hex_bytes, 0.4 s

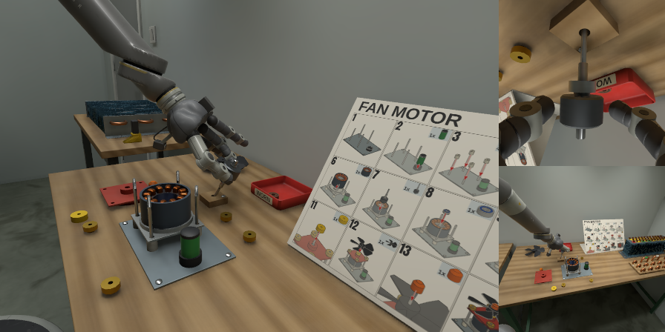R -36 221 609, 67 74 -7, 13 -3 99, 56, tips 0 -40 176, 30 125 157, 0 38 178, -30 122 159. Camera 1111, 2 33 94, 100 -5 0

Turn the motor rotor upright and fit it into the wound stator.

8177FB80C800800800A27800800800800800800800800800800800800
